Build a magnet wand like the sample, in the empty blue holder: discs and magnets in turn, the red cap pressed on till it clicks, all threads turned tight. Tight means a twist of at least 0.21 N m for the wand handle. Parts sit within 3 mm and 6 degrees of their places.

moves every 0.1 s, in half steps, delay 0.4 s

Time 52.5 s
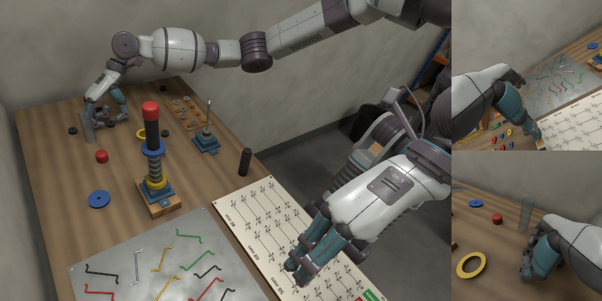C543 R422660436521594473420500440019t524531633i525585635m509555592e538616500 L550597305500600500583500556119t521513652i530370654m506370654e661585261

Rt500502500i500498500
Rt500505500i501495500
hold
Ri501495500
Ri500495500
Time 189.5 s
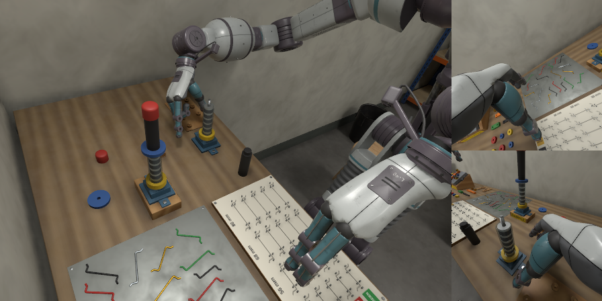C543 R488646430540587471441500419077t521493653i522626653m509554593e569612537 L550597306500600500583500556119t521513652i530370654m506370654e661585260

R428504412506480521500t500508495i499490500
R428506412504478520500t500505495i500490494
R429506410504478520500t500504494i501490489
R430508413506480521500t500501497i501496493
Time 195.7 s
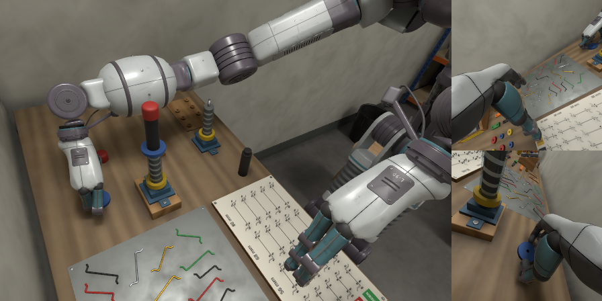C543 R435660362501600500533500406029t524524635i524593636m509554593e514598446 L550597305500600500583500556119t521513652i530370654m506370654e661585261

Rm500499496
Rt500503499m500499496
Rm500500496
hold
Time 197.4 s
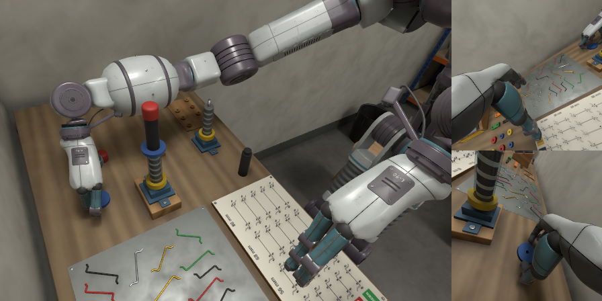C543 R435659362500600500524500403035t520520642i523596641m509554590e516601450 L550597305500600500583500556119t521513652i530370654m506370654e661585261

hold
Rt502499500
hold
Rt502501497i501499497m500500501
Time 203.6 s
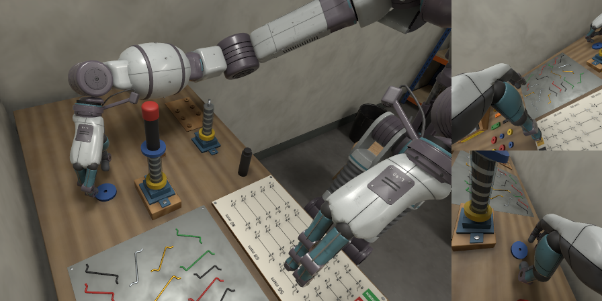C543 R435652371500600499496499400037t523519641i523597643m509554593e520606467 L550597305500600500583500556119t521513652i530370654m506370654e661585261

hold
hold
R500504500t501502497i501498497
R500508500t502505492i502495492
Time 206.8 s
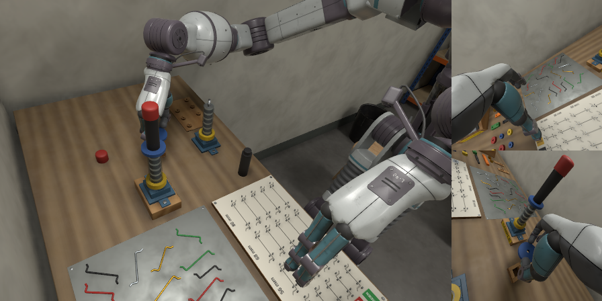C543 R469633402498600500473500404026t524526634i525589636m509555580e538607513 L550597305500600500583500556119t521513652i530370654m506370654e661585260

R563456571501514498500e555462577
R555462562501512498500e551472561
R542470548501508498500
R524482526501504498500
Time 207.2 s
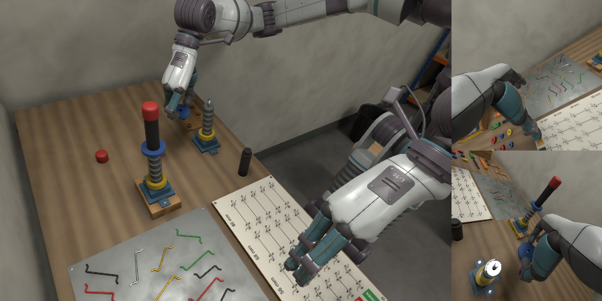C543 R482623417499600500463499407027t524526634i525589636m509556579e547598532 L550597305500600500583500556119t521513652i530370654m506370654e661585261

hold
hold
hold
hold
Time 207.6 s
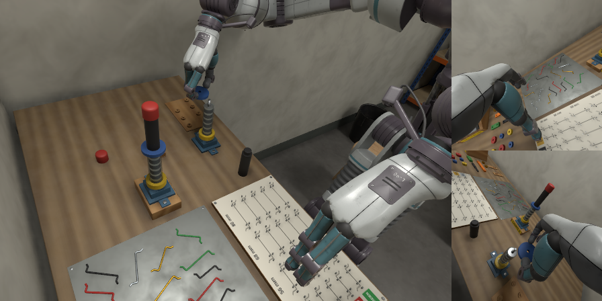C543 R493615428499600499456499410027t524526634i525589636m509556579e558592545 L550597305500600500583500556119t521513652i530370654m506370654e661585260

hold
hold
hold
hold
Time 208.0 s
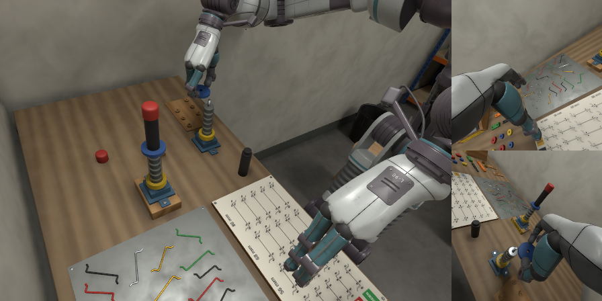C543 R493615428500600500455500410027t524526634i525589636m509556579e559592546 L550597305500600500583500556119t521513652i530370654m506370654e661585260

R514502494497500495500
R529506488495500490500
R532508484493500488500
R525510486495500490500
R515512492
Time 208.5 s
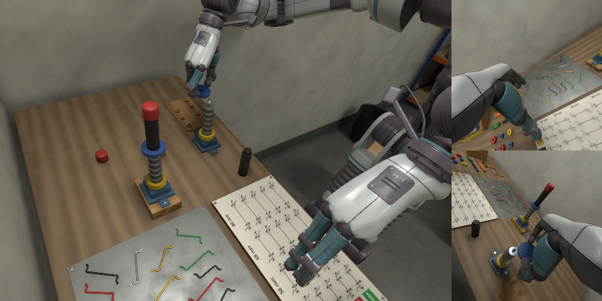C543 R494615429500600500455500410027t524526634i525589636m509556579e559592546 L550597305500600500583500556119t521513652i530370654m506370654e661585260

R505514497499500498500
R500516500
R500520500
R500524500
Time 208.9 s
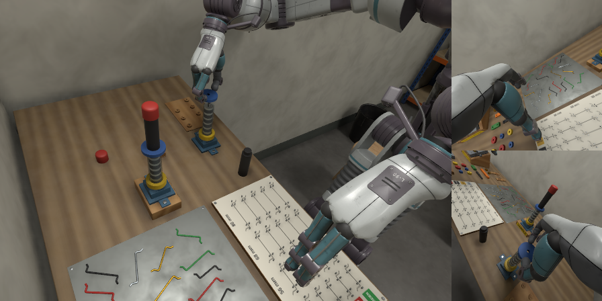C543 R499617426507600496455499410027t524526634i525589636m509556579e560595545 L550597305500600500583500556119t521513652i530370654m506370654e661585260

R500524500
R500516500
hold
hold
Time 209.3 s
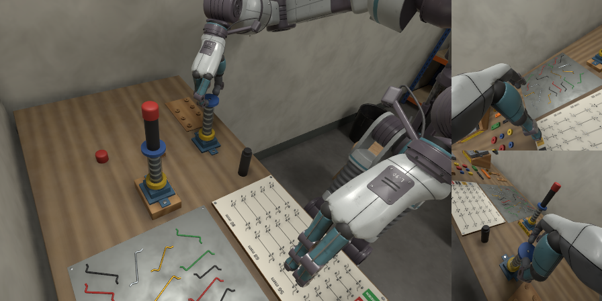C543 R500620425508600495455499410027t524526634i525589636m509556579e562596545 L550597305500600500583500556119t521513652i530370654m506370654e661585260

hold
Rt501506498i501493498
Rt500502499i500498499
Rt500499500i500501500
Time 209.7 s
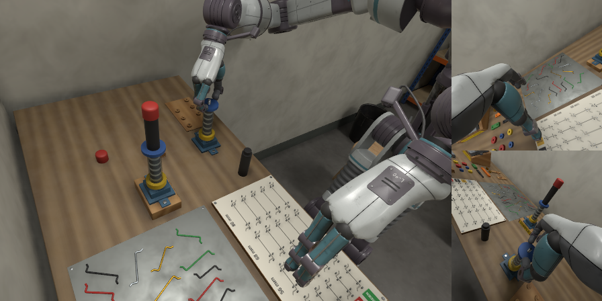C543 R500623425508600495455499411027t524526634i525589636m509556579e563598545 L550597305500600500583500556119t521513652i530370654m506370654e661585260

hold
Rt500498500i500501500
Rt500498500i500502500
Rt499496503i499504502m500499505
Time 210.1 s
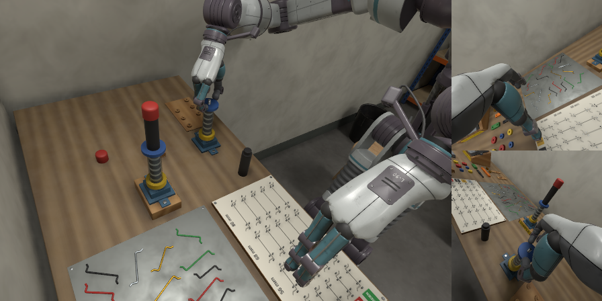C543 R500623425508600495455499411027t524526634i525589636m509556579e563598545 L550597305500600500583500556119t521513652i530370654m506370654e661585260

Rt497494509i498507508m500498509
Rt497495509i497507510m500498509
Rt497496507m500500507
Rt498500502m500500505
Rt499500501i500500501
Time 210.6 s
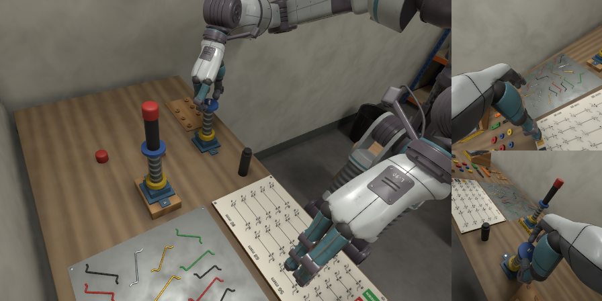C543 R500623425508600495455499411031t524523635i524592636m509556580e563598545 L550597305500600500583500556119t521513652i530370654m506370654e661585260

Rt501500500
Rt502499501
Rm500500501
hold
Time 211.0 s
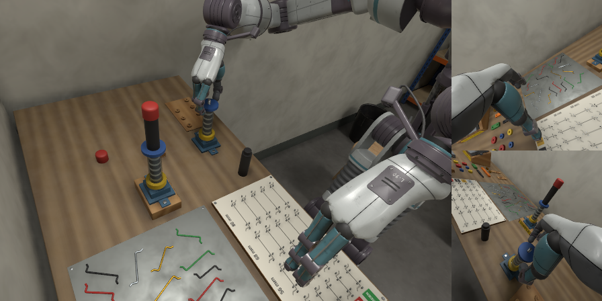C543 R500623425508600495455499411039t520517644i522599646m509554591e563598545 L550597305500600500583500556119t521513652i530370654m506370654e661585260

R500498500
R500490500
R500478500
R500462500
R500454500
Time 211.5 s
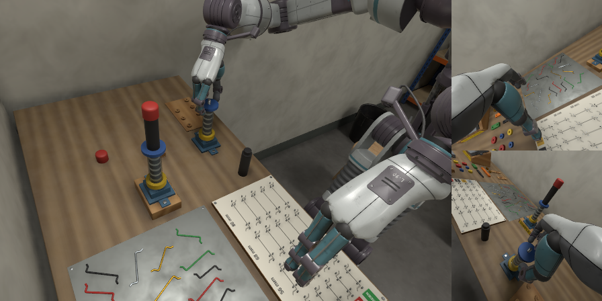C543 R500623425508600495455499411039t522517645i522599647m509554593e563598545 L550597305500600500583500556119t521513652i530370654m506370654e661585260

R500468500
hold
hold
hold
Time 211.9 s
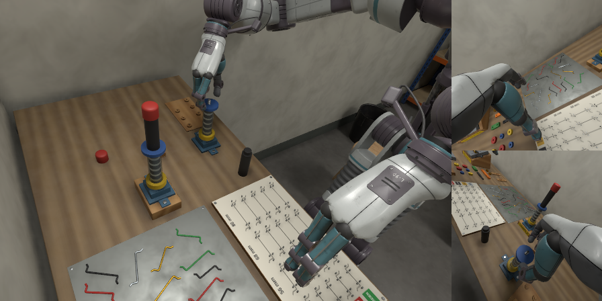C543 R500617425508600495455499411039t522517645i522599647m509554593e561596545 L550597305500600500583500556119t521513652i530370654m506370654e661585260

hold
Rt500497502i501504503m499500505
Rt501489505i504514507m499502524
Rt501478507i505523507m498528549
Rt498477505i507522504m500567552
Rt497483501i507510501m502563532
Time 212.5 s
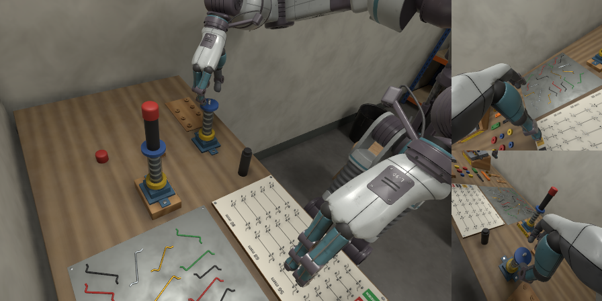C543 R500615425508600495455499411039t522517645i522599647m509554593e560594546 L550597305500600500583500556119t521513652i530370654m506370654e661585260

Rt500491499i506504500m503544509
Rt501496499i503503500m501519500
hold
R502500499500498500500t500502501i501497501m500498500
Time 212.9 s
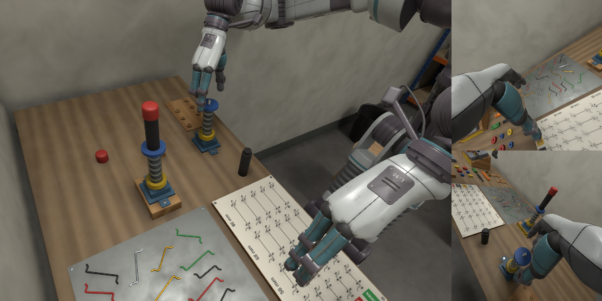C543 R500615425508600495455499410089t522495653i528624654m506584646e560594546 L550597305500600500583500556119t521513652i530370654m506370654e661585260

R515508484501492502500t500506502i501494501m500492500
R532518468501482504500t500509501i500491500m500490500
R547528453501474504500t500511501i500492499m500490500e487514481
R554532445501470504500t499510500i500495498m500490500e483520474
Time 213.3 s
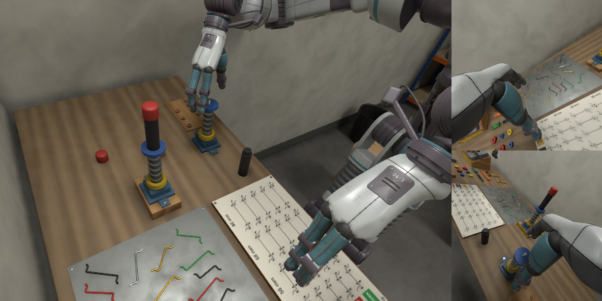C543 R500615425508600495455499410119t522486652i533629654m509628655e560594546 L550597305500600500583500556119t521513652i530370654m506370654e661585260

R557534442501468504500t499510500i500495499m500489500e480522469
R559532442501466504500t500510500i500493500m500489500e479524465
R559534442501466504500t500510500i500491500m500489500e479532458
R556534444501468504500t500509500i500490500m500489500e482536455
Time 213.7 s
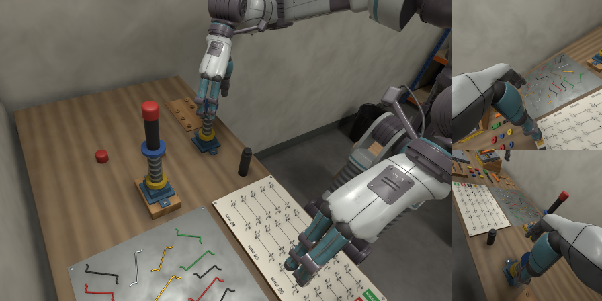C543 R506618419506600497466499406101t522496654i533617656m509618655e558595544 L550597305500600500583500556119t521513652i530370654m506370654e661585260

R550528452501472504500t500509500i500489500m500489500
R539518461499478504500t500509500i500489500m500495500
R521512479499488502500t500509500i500489500m500495500
Rt500507500i500495500m500496500
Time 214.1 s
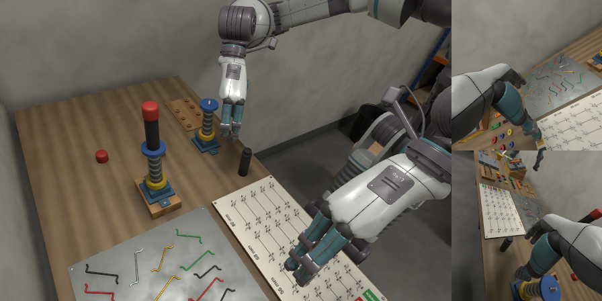C543 R518625407502600499490500401077t521509654i533609655m509604655e553600536 L550597305500600500583500556119t521513652i530370654m506370654e661585260

Rt500502500i500497500
R499500502
Rt500504499i500496500m500498499
Rt500502500i500499500m501500500
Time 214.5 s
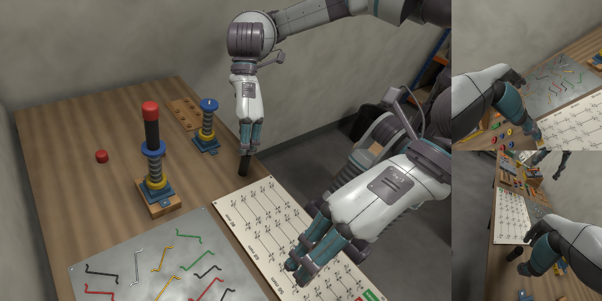C543 R526630398499600500506500400054t521520654i533595655m509594655e550605529 L550597305500600500583500556119t521513652i530370654m506370654e661585261

Rt500501500m500501500
Rm500501500
hold
hold
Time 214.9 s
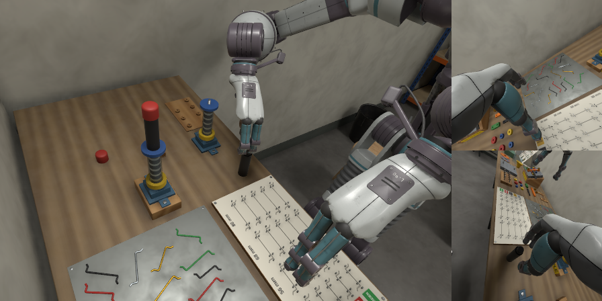C543 R526630399500600500506500400047t521524654i533591655m509591655e550605529 L550597305500600500583500556119t521513652i530370654m506370654e661585261

R512512487
R523528478
R520546481
R508556494
R502552501
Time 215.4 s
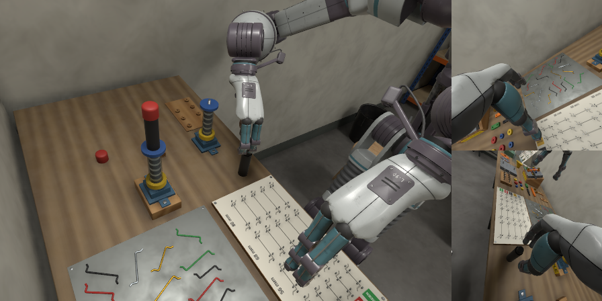C543 R526630399500600500506500400046t521525654i533591655m509591654e550605529 L550597305500600500583500556119t521513652i530370654m506370654e661585261

R501538502
R500518500
hold
hold
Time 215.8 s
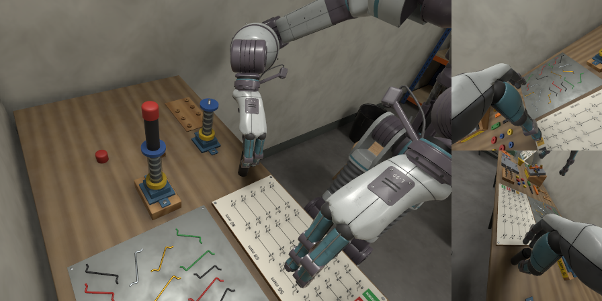C543 R529639395500600500506500400046t521525654i533591655m509591654e553610527 L550597305500600500583500556119t521513652i530370654m506370654e661585261

hold
Rt500503500i500498500m500498500
Rt500506500i500495500m500495500
Ri500495500
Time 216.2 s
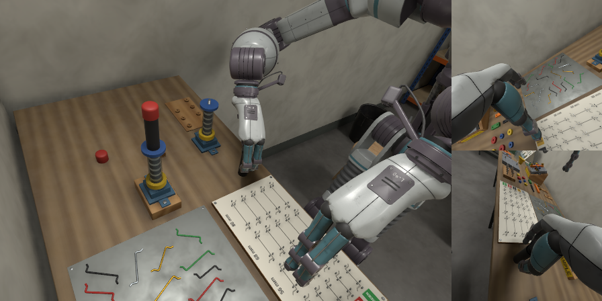C543 R529644395500600500506500400046t521525654i533591655m509591654e555611528 L550597305500600500583500556119t521513652i530370654m506370654e661585261

Rt500505500i500495500m500495500
Rt500505500i500495500m500495500
Rt500505500i500495500m500495500
Rt500505500i500495500m500495500
Rt500505500i500495500m500495500
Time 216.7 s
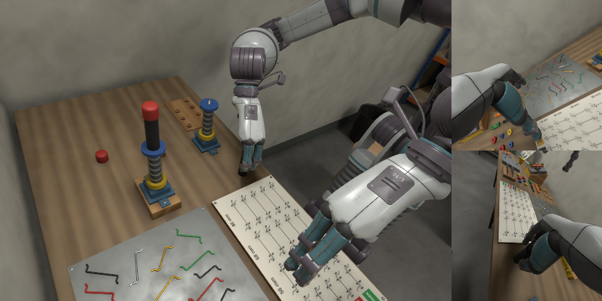C543 R529644395500600500506500400037t521530654i533587655m509587654e555611528 L550597305500600500583500556119t521513652i530370654m506370654e661585261

Rt500505500i500495500m500495500
Rt500500499i500495500m500501500
Rt500506498i500498499m500498499
Rt501516496i499495498m500494497
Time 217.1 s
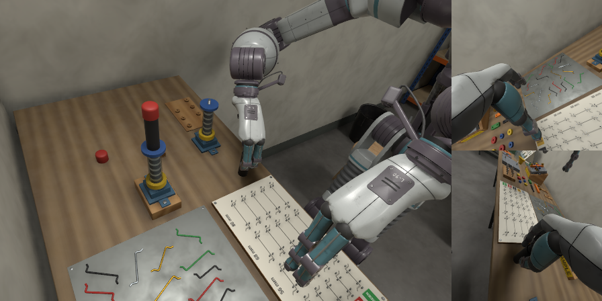C543 R529644395500600500506500400025t522535654i533581655m509581654e555611528 L550597305500600500583500556119t521513652i530370654m506370654e661585261

Rt502520495i499493498m500491497
Rt502517495i499492498
hold
R500492500
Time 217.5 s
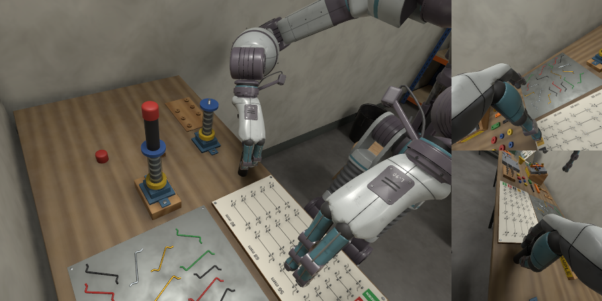C543 R529644395500600500506500400023t522535654i534577655m509580655e555611528 L550597305500600500583500556119t521513652i530370654m506370654e661585261

R498480501i498492497
R489456507500504500500e487488500
R481434515500506500500e481478507
R472416523500508500500t502517495m499490496e475464514
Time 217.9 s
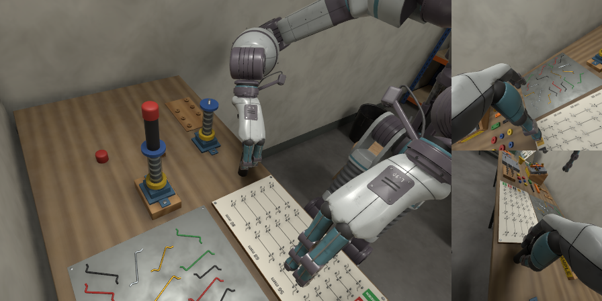C543 R529644395500600500506500400019t522539653i534577655m509579655e555611528 L550597305500600500583500556119t521513652i530370654m506370654e661585261

R466406530500510500500t502519494i499491497m499489496e470452518
R463402533501510498500t502522493i498490496m499488495e470448518
R463404535501510498500t502523493i498489497e470448518
R461402532500510500500e472448517
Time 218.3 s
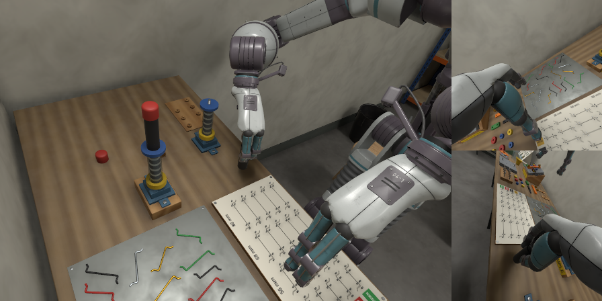C543 R527635397500600500504500400019t522538653i534577654m509579655e553608528 L550597305500600500583500556119t521513652i530370654m506370654e661585260

R461408534500512500500e477450516
R450416544500514500500e485448523
R438438555502518499500e499456533
R429468564501520498500
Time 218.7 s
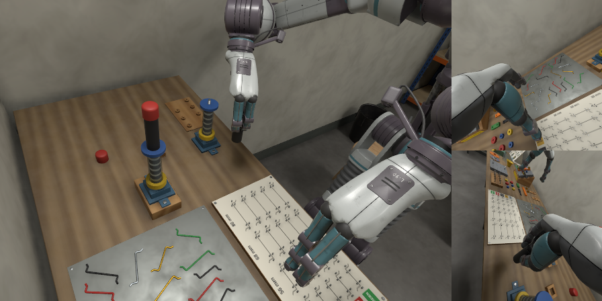C543 R520615404500600500496500400019t522539653i534576654m509579654e547598533 L550597305500600500583500556119t521513652i530370654m506370654e661585261

R424494567500522500500
R432512561502520501500
R447512547501516502500
R470508524
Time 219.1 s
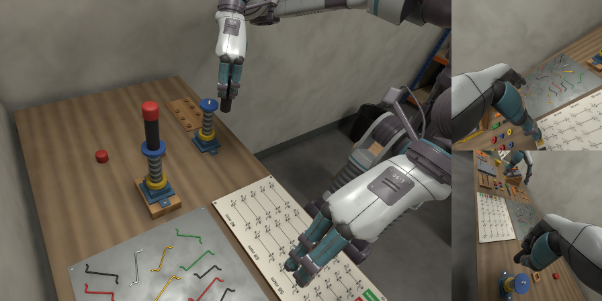C543 R510598413500600500486500401019t522539653i534576655m509579654e544588538 L550597305500600500583500556119t521513652i530370654m506370654e661585260

R489504507
R498502499502500501500
hold
hold
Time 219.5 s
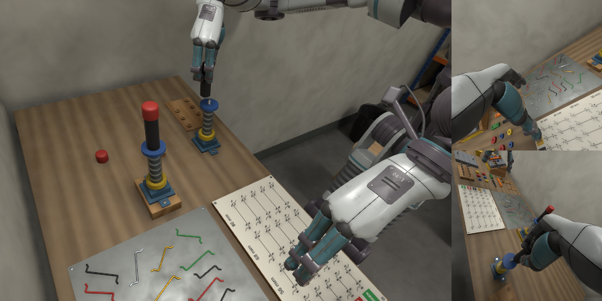C543 R496598426500600499472500404018t522539653i534576655m509579654e550586543 L550597306500600500583500556119t521513652i530370654m506370654e661585261

Re499476512
Re496448526
Re495430532
Re496432528
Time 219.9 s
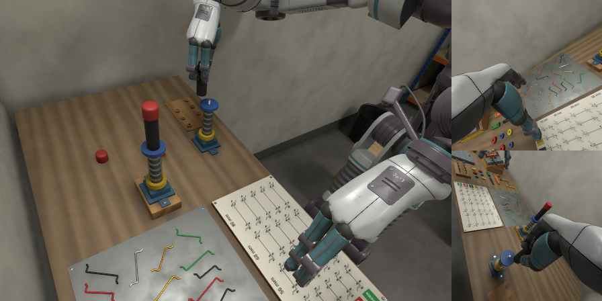C543 R494599427500600500471500404018t522539653i534576655m509579654e550586544 L550597305500600500583500556119t521513652i530370654m506370654e661585261

Re496430526
Re498432522
Re497434518
Re497436516
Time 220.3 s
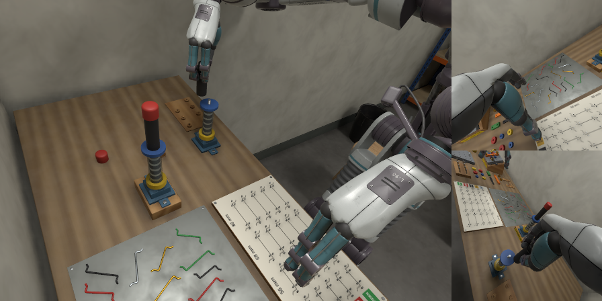C543 R494599427500600500471500404018t522539653i534576655m509579654e550577548 L550597305500600500583500556119t521513652i530370654m506370654e661585261

Re497444512
R501500498e496454507
Re496458505
Re497464503
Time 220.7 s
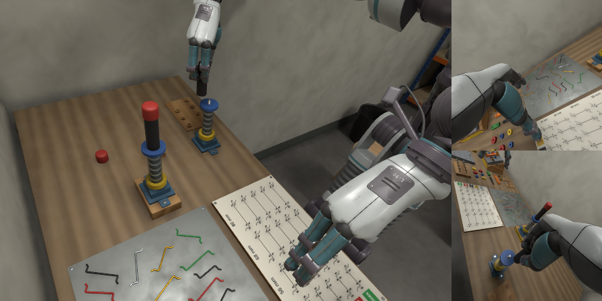C543 R494599427500600500471500404018t522539653i534576655m509579654e549562553 L550597305500600500583500556119t521513652i530370654m506370654e661585261

Re499470504
hold
R501498498e498478501
Re498476501
